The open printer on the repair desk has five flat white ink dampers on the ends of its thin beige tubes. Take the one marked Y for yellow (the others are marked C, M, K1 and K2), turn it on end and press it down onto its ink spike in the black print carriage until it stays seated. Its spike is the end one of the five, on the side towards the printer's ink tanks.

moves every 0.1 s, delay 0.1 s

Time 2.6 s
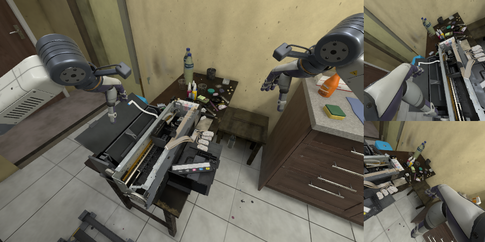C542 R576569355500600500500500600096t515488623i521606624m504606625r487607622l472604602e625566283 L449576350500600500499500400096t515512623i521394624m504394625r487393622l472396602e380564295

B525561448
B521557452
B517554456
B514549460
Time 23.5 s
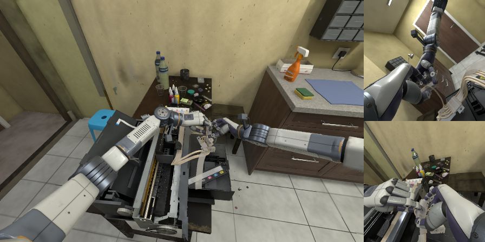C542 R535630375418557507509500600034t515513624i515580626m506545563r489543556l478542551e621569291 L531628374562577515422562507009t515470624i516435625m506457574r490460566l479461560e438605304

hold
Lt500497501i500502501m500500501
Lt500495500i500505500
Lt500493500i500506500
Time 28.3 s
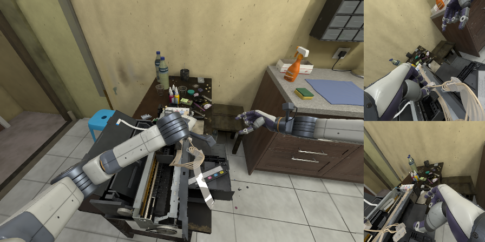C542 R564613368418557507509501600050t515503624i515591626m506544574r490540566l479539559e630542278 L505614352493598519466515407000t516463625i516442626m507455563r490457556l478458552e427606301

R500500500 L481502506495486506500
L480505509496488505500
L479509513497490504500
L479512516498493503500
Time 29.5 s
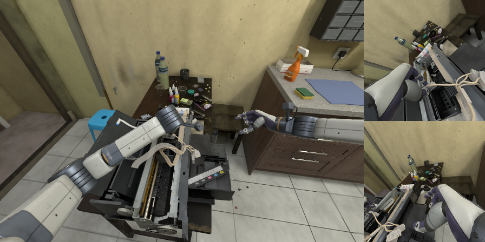C542 R564613368418557507509501600050t515503624i515591626m506544574r490540566l479539559e630542278 L488625367480598507491505401000t516463625i516442626m507455563r490457556l478458552e425604302

hold
hold
hold
hold
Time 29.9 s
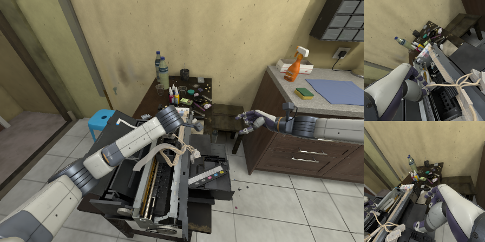C542 R564613368418557507509501600050t515503624i515591626m506544574r490540566l479539559e630542278 L488625367480598507491505401000t516463625i516442626m507455563r490457556l478458552e425604302

hold
hold
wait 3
L500502500499499500500
L500506500
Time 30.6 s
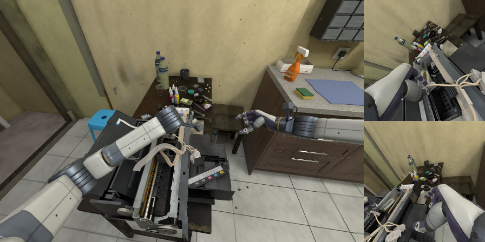C542 R564613368418557507509501600050t515503624i515591626m506544574r490540566l479539559e630542278 L488625367480598507491505401000t516463625i516442626m507455563r490457556l478458552e425604302

L500510500
L499513500
L498515500499499500500
L498516500
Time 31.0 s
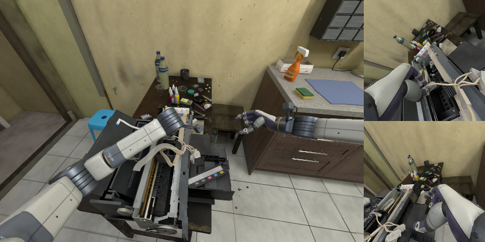C542 R564613368418557507509501600050t515503624i515591626m506544574r490540566l479539559e630542278 L488630367479598506492504400000t516463624i516442626m507455563r490457556l478458552e425606300

L499516500e497503496
L499516500
L499515501t500490497i502510497l500500499
L500514501
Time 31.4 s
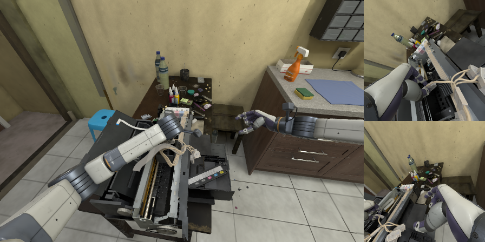C542 R564613368418557507509501600050t515503624i515591626m506544574r490540566l479539559e630542278 L487636367480598505492504400000t516463624i516442626m507455563r490457556l478458552e425608299

L500512501
L500511501
L500510501
L500509501
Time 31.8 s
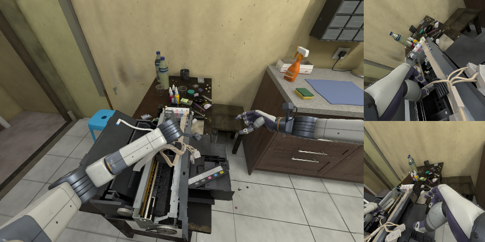C542 R564613368418557507509501600050t515503624i515591626m506544574r490540566l479539559e630542278 L487641368479598505492504400000t515463624i516442626m507455563r490457556l478458551e425609298

L500506501t501492497i501508497
L500504501t501494498i501506498
L500502500t500498499i500502499
Lt500501500i500499500
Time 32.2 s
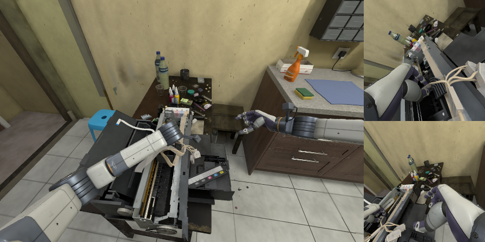C542 R564613368418557507509501600050t515503624i515591626m506544574r490540566l479539559e630542278 L487643368480598505492504400000t515463624i516442626m507455563r490457556l478458551e425610297

Lt500503500i500497500
Lt500505500i500495500
Lt500505500i499494500m500502503r500500503l501501504
Lm500503505r500501504l501501503
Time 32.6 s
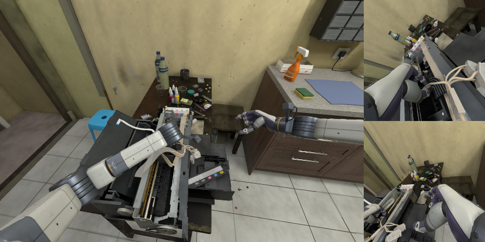C542 R564613368418557507509501600050t515503624i515591626m506544574r490540566l479539559e630542278 L487643368480598505492504400004t515466624i517440625m507455563r490457556l478458551e425610297

Lt500501500i498496500m500500506r500502507l501502506
Lm500500504r500501504l500501503
Lr500499504l500500503
Lm500500502r500500502l500500502
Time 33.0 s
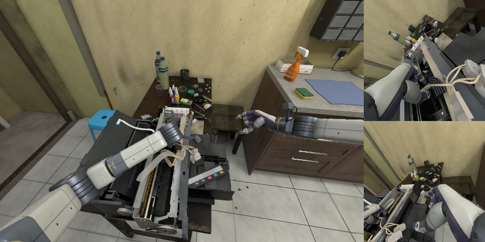C542 R564613368418557507509501600050t515503624i515591626m506544574r490540566l479539559e630542278 L488644368480598505492504400008t515470624i515436625m507457569r490459562l478460556e425610297

Lm500500502r500500502
Ll500500502
Lm499500502r500501501
Li499499501m499500502r500501501l501500501
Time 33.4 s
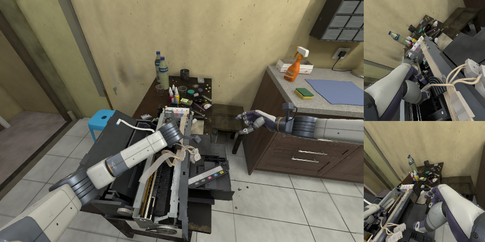C542 R564613368418557507509501600050t515503624i515591626m506544574r490540566l479539559e630542278 L488644368480598505492504400008t515469624i515436625m507457571r490459565l478460558e425610297

Lm500500502r500501501
Lm500500502
Li500501500m500499502
Li500502500
